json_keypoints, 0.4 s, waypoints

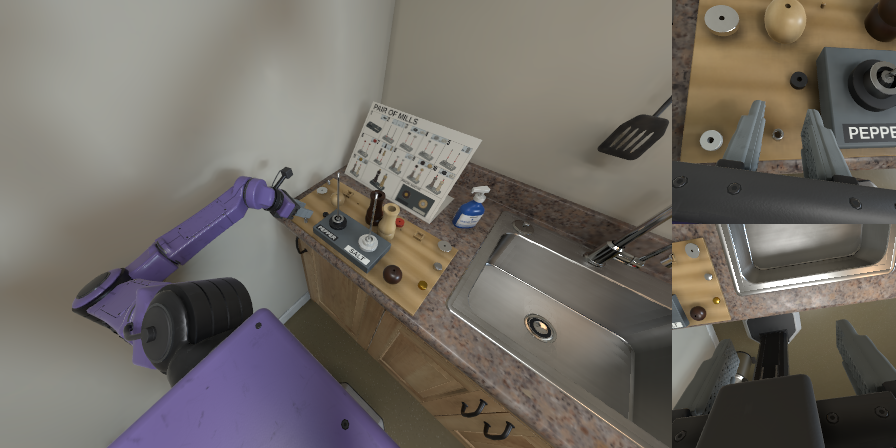R 552 -199 487, 0 0 -100, 0 -100 0, 94. L 440 478 72, 68 -14 -72, -20 -98 0, 36. Base. Head 41 49. Camera 109 51 603, 50 43 -75, 66 -75 0
{"right": {"points": [552.0, -199.4, 606.7, 552.3, -142.4, 486.7, 552.4, -256.4, 486.7]}, "left": {"points": [358.5, 495.3, 158.8, 434.4, 450.9, 72.5, 445.7, 505.6, 72.3]}, "base": [0.0, 0.0, 0.000], "head": [0.716, 0.849]}

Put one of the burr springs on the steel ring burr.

{"right": {"points": [552.2, -199.2, 606.6, 552.5, -142.3, 486.6, 552.6, -256.3, 486.7]}, "left": {"points": [357.6, 495.8, 118.5, 433.4, 451.4, 32.1, 444.7, 506.2, 31.9]}}
